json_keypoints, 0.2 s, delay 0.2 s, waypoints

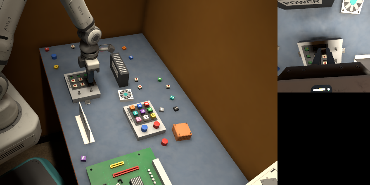R 450 3 62, -1 -1 -100, -33 -94 1, 14. Camera -57 -707 880, 54 45 -71, 73 -68 12
{"arm": {"points": [451.2, 3.6, 182.0, 456.0, 19.0, 61.9, 444.5, -13.4, 62.2]}}

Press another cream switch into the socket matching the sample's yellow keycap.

{"arm": {"points": [451.3, 2.7, 174.8, 453.5, 12.4, 54.8, 446.7, -6.9, 54.8]}}
